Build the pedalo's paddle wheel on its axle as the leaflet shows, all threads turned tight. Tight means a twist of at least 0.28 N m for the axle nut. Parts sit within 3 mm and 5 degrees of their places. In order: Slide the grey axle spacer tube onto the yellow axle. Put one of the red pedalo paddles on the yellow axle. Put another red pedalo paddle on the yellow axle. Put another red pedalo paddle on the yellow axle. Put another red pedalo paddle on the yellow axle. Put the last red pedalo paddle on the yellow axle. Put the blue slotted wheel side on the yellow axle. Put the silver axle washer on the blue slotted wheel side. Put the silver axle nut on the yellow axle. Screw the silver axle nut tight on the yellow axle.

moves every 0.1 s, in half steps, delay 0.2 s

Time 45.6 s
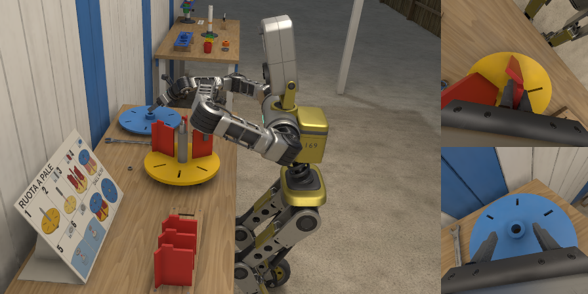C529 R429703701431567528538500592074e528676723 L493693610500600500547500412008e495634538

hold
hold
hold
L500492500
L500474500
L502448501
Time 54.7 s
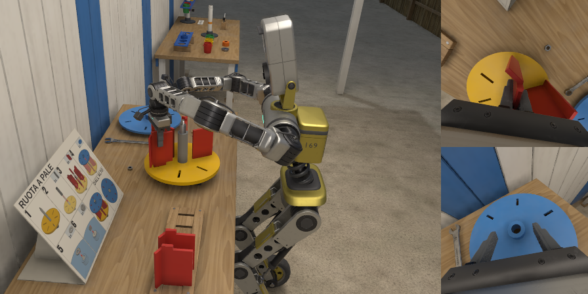C529 R429703701431567528538500592074e528676723 L451691588500600500454500589008e498631533

L500510500
hold
hold
L500502500500500500522
hold
hold
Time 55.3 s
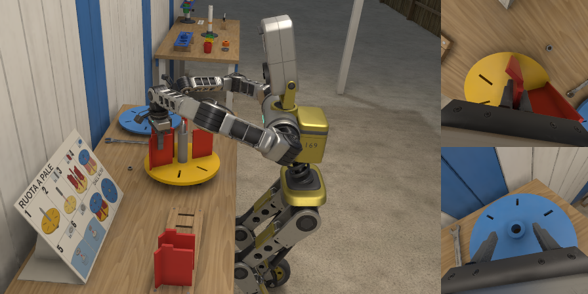C529 R429703701431567528538500592074e528676723 L451693588500600500454500589008e498632532

hold
L500486500
L500464500
L500434500
L500410500
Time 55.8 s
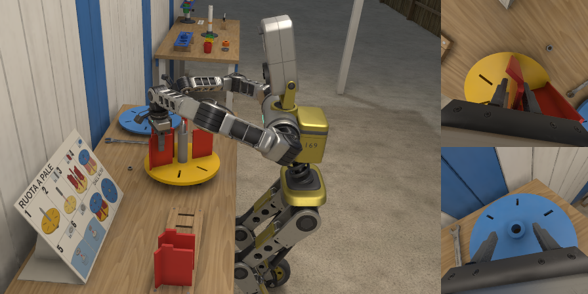C529 R429703701431567528538500592074e528676723 L451690588500600500454500589030e498631533

L503404495
L504416484500502500500
L508438461500506500500
L515466433500508500500
L522486402498512499500e534494423
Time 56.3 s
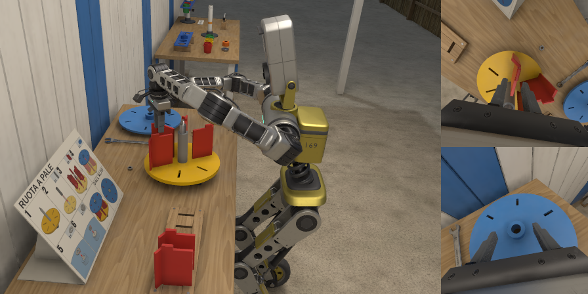C529 R429703701431567528538500592074e528676723 L452669585499600500455500589030e503624532

L526496382498514499500e543502405
L530500372500516500500e549512399
L529502370500516500500
L529502370501516498500
L529506370498516499500
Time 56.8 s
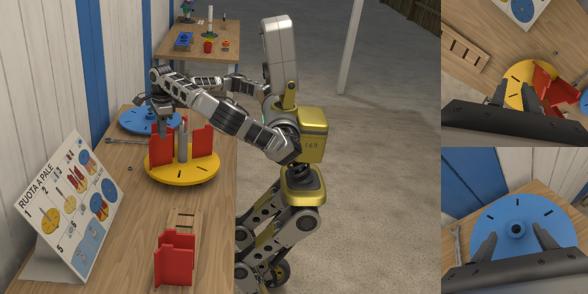C529 R429703701431567528538500592074e528676723 L459666556499600500466499594030e514626508

L529508370498516499500
L529508370498516499500
L529506370498516499500e558538445
L529508370500516500500e555534455
L529508370500516500500
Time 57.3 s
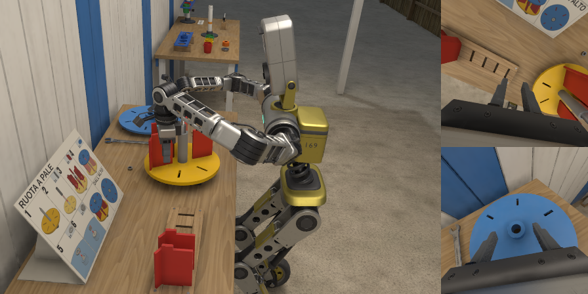C529 R429703701431567528538500592074e528676723 L467668521500600500481500598030e530636489

L529508370498516499500
L528506371498516499500
L528506376498514499500
L526510387497514501500
L520514401497512501500
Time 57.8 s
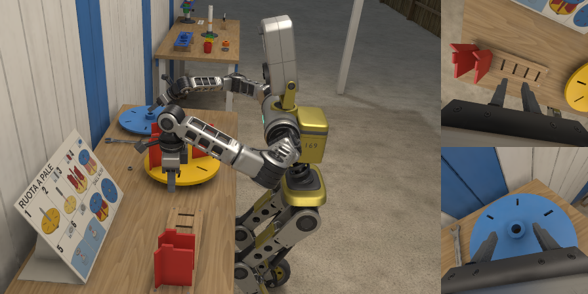C529 R429703701431567528538500592074e528676723 L475670486500600501496499600030e541646480

L515524428498508499500
L508542456500506500500
L503548479
L500542491
L498526499
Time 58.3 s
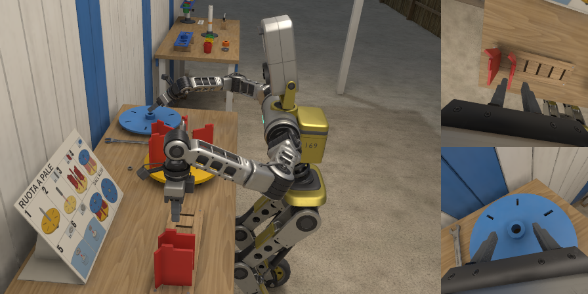C529 R429703701431567528538500592074e528676723 L479679466500600501505499600030e545652478

hold
L500502500
hold
L500500500
hold
hold
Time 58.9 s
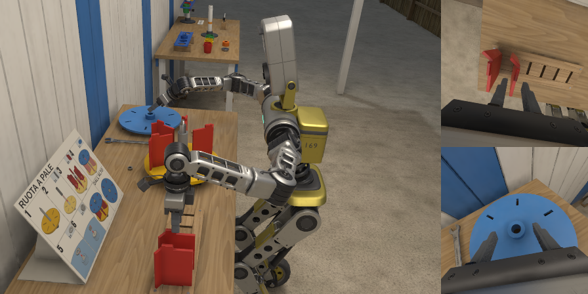C529 R429703701431567528538500592074e528676723 L479683466500600500505500600030e545654477

L499516502
L499536502498500499500
L500554500
L500560500
L500558500500498500500
L500548500
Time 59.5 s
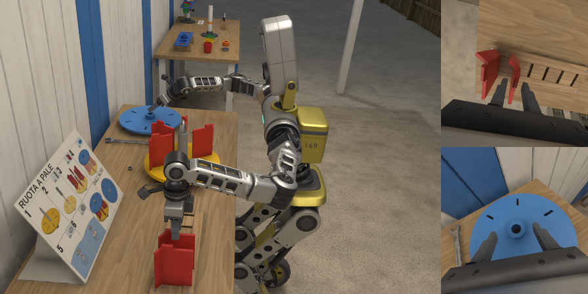C529 R429703701431567528538500592074e528676723 L479693466500600500505500600030e547658476

L500536500
L500526500
L500514500
hold
hold
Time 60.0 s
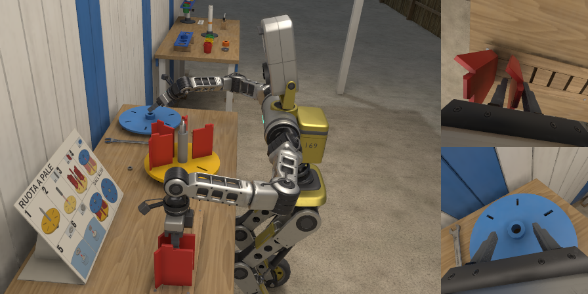C529 R429703701431567528538500592074e528676723 L479702466500600500504500600030e549661476

L500500500500500500470
hold
hold
hold
hold
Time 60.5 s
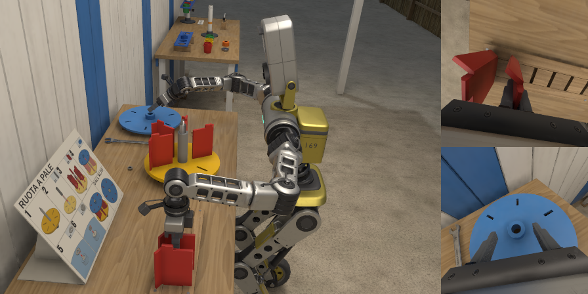C529 R429703701431567528538500592074e528676723 L479702466500600500504500600008e549661476

hold
L500476500
L500450500
L500432504499504502500e493472505
L500430512500510500500e488472505
L503444524500524500500e494484503
L505468541500540500500e497494501
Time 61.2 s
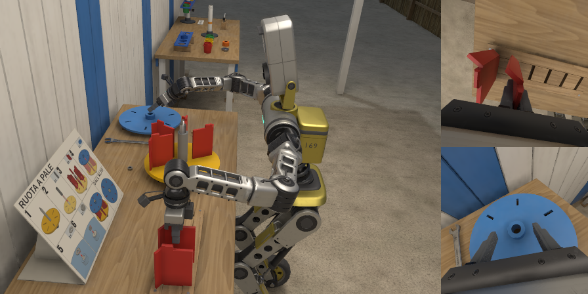C529 R429703701431567528538500592074e528676723 L479691466500600499506501600008e547656477

L505478560500556500500e504496500
L508482573501568498500
L508486580503574499500
L509490583502578501500
L511492584500578500500
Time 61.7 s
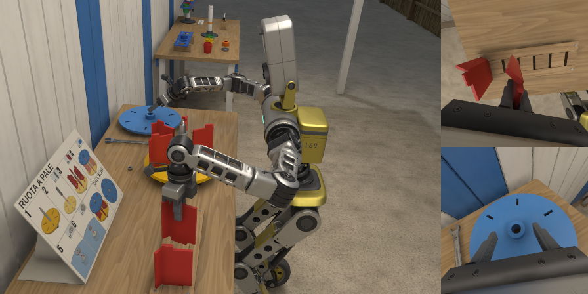C529 R429703701431567528538500592074e528676723 L481683481500600499551501586008e547655477

L510494585500578500500
L510496585501578498500
L510498585501578498500
L510500585501578498500e484478507
L509500587502576501500e483470511
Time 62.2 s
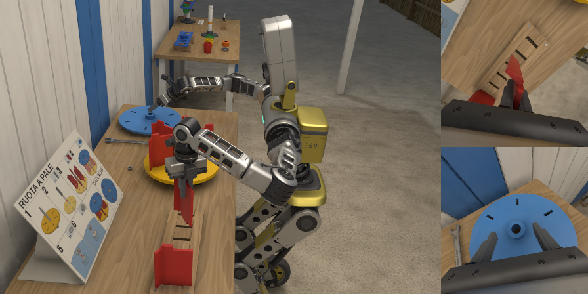C529 R429703701431567528538500592074e528676723 L483682504500600499596500529008e544652478

L509498587502576501500
L509500587500578500500
L511500588501578498500
L510500590501578498500
L510498590502578501500e460464531
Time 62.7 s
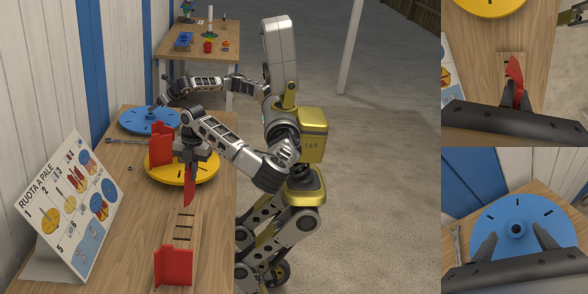C529 R429703701431567528538500592074e528676723 L486682530500600499587500451008e537644482

L510498590502578501500e457462536
L511498591500576500500e453464540
L510500593500576500500e449468547
L509500594500578500500e446472552
L510500593501578498500e446474557
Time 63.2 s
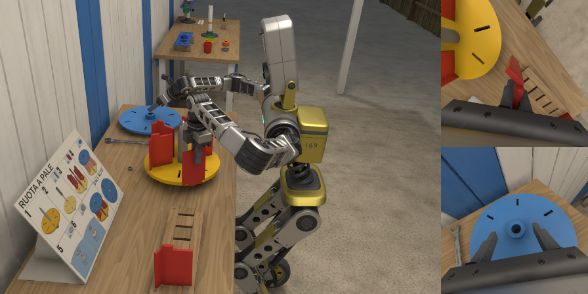C529 R429703701431567528538500592074e528676723 L489682552500600499539499408008e524635492

L510500590501574498500e448478560
L509500587502570501500e452482562
L508498576502562501500e459488557
L506500563500552500500e466492550
L505514549500538500500e471500539
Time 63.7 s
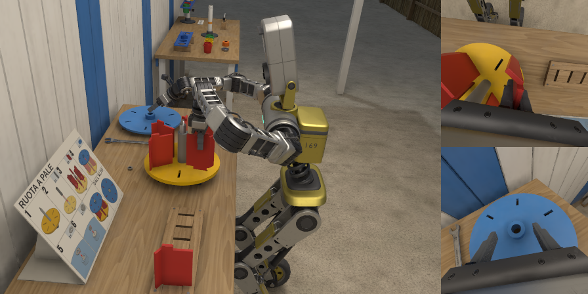C529 R429703701431567528538500592074e528676723 L491682577500600500471500404008e511629509

L504526534500526500500e478508527
L502530517500514500500e486510513
L500528504500506500500
L500518500
hold
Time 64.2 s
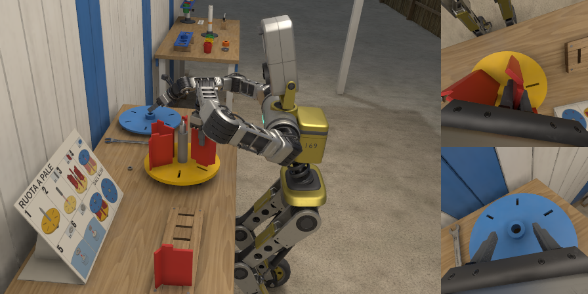C529 R429703701431567528538500592074e528676723 L492688586500600500446499416008e505631515

hold
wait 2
L500502500
L500506500
L500512500
L500518500
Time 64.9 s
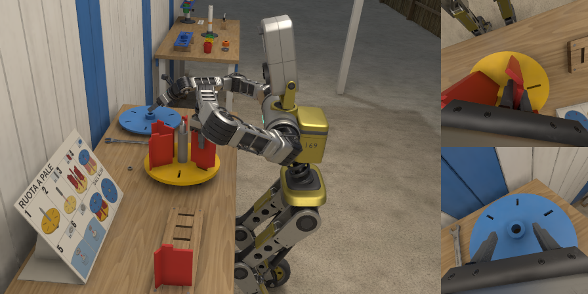C529 R429703701431567528538500592074e528676723 L492690586500600500446499416008e505632515

L502520501
L500518500
L500510500
hold
hold
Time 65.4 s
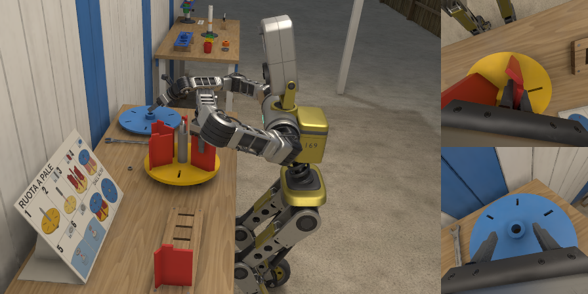C529 R429703701431567528538500592074e528676723 L492693586500600500446500416008e504633515

L500500500
hold
hold
hold
L500500500500500500522
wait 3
L500498500
L500482500
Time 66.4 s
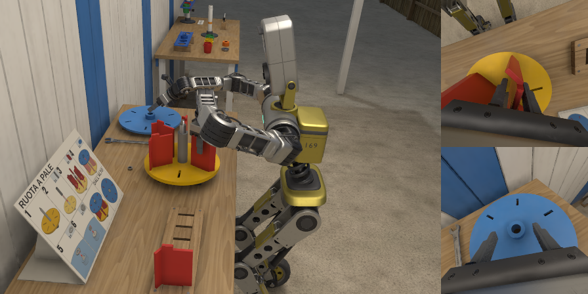C529 R429703701431567528538500592074e528676723 L492693586500600500446500416030e504633515

L500458500
L500430500
L500410500
L499408493500494500500e524464502
L499418486500488500500e527466497
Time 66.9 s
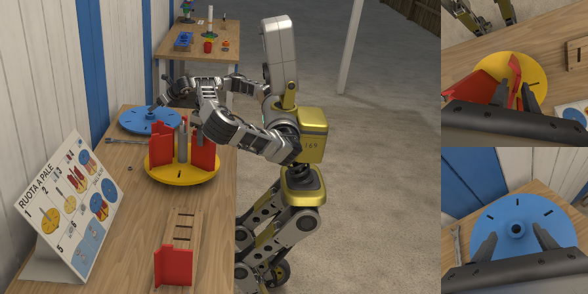C529 R429703701431567528538500592074e528676723 L492679586500600500446500416030e506629515

L498444467500474500500e527480481
L495472447500458500500e530496462
L490490423500442500500e538508443
L489496409500430500500e546516434
L491500401500424500500e550520434
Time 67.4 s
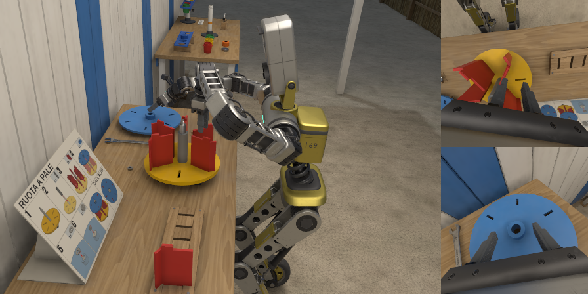C529 R429703701431567528538500592074e528676723 L491666572499600500481500402030e515625508

L490502398500422500500e553524438
L489500400500422500500e550528443
L489500400498422499500e548530451
L489502400498422499500e546534454
L489502400500422500500e543536460
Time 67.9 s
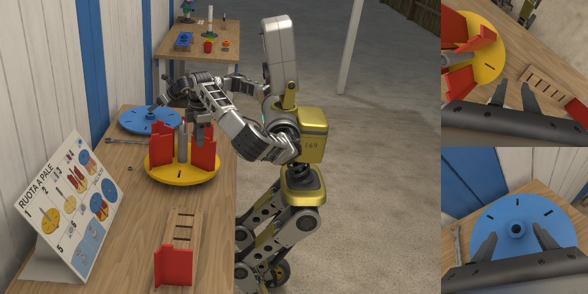C529 R429703701431567528538500592074e528676723 L488666548500600500545500411030e529632491

L489504400500422500500e543534464
L489506400500422500500
L489506400498422499500
L490506398498422499500
L489504400497422501500
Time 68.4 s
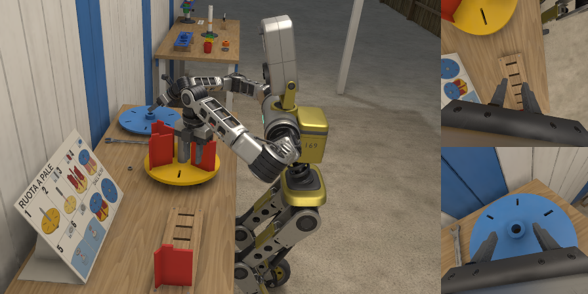C529 R429703701431567528538500592074e528676723 L485668518500600501596500472030e539642482

L489504400497422501500e527514488
L489504400500422500500e527502492
L489504400499422502500e519502495
L487506399497422501500e511502497
L487506399498422499500e504496500
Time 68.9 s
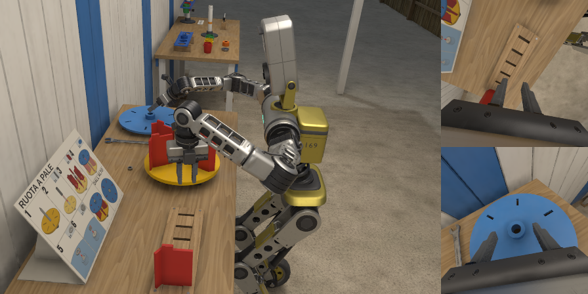C529 R429703701431567528538500592074e528676723 L483669493500600501593500537030e546646479

L487504399498422499500e495500502
L489504400497424501500e487502502
L489504405497426501500e481498505
L489504412499432502500
L490506423499440502500
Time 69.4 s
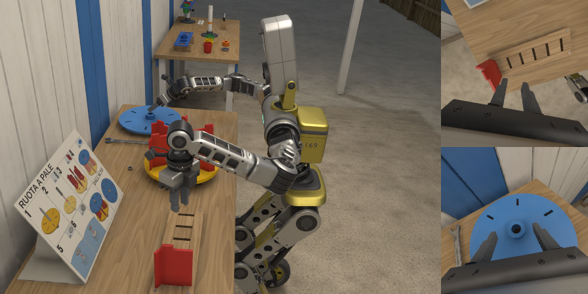C529 R429703701431567528538500592074e528676723 L480671466500600501545499589030e544646479

L490512435497450501500
L491528454497466501500
L492546473497480501500
L496548486500490500500
L497538496
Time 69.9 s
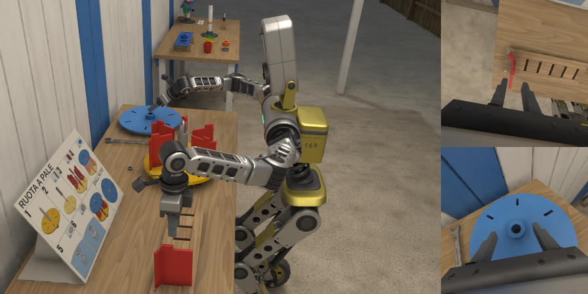C529 R429703701431567528538500592074e528676723 L479679451500600500505500600030e540646481

L499520502
hold
L500500500
hold
hold
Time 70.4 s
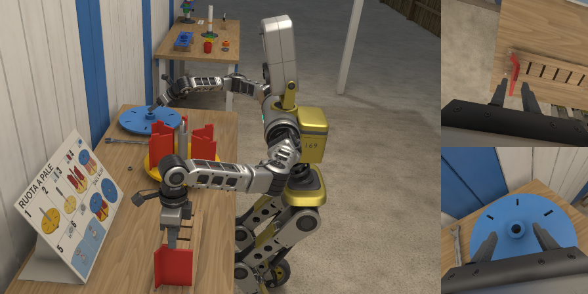C529 R429703701431567528538500592074e528676723 L479682451500600500504500600030e541649480

L499518502
L499536502
L498554499
L498562499
L500558500
L500548500
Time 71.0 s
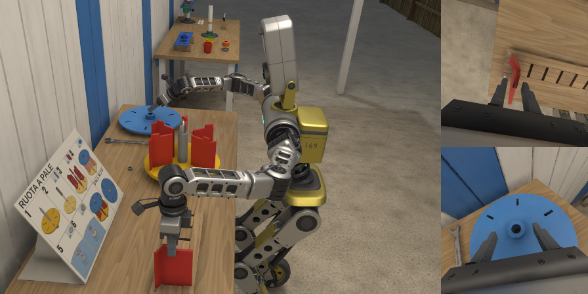C529 R429703701431567528538500592074e528676723 L478693451500600500505500600030e543653478

L500536500
L500526500
L500514500
hold
hold
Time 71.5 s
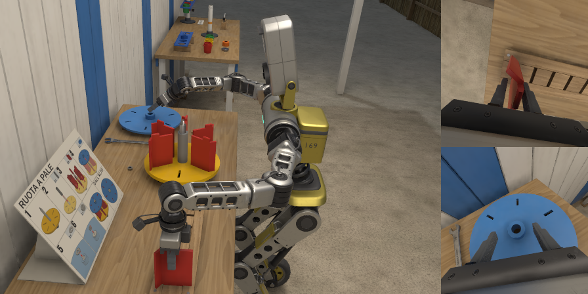C529 R429703701431567528538500592074e528676723 L478702451500600500505500600030e545656477

L500498500500500500470
hold
L500500500
hold
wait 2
L500476500
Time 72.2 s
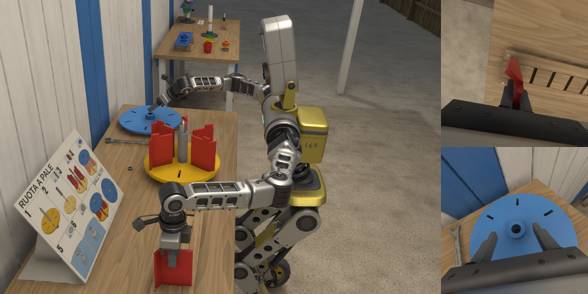C529 R429703701431567528538500592074e528676723 L478702451500600500505500600008e544656477

L501450503
L498430508499498502500
L499428518498492499500
L498440545498482499500
L495460575500472500500
